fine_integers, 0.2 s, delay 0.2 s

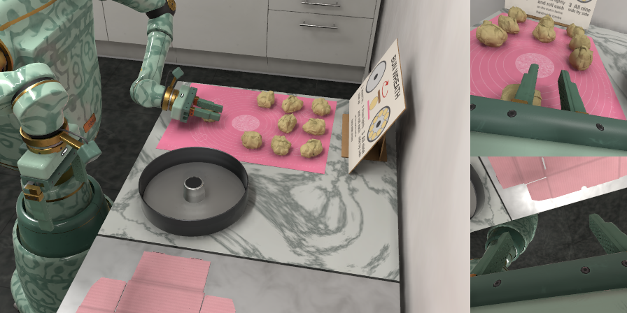R 342 -418 308, 0 0 -100, 0 -100 0, 110. L 412 239 45, 97 9 -22, 9 -100 0, 30. Base. Camera 794 -999 964, -20 74 -64, 97 26 0
34213,-41846,30783,-31381,8,-51,11000,41188,23890,4499,-24029,-1120,-19272,2995,0,0,0

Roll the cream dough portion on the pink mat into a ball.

34215,-41798,30786,-31381,10,-49,11000,35524,29244,4805,-24043,-1168,-19320,2994,10,-7,-1
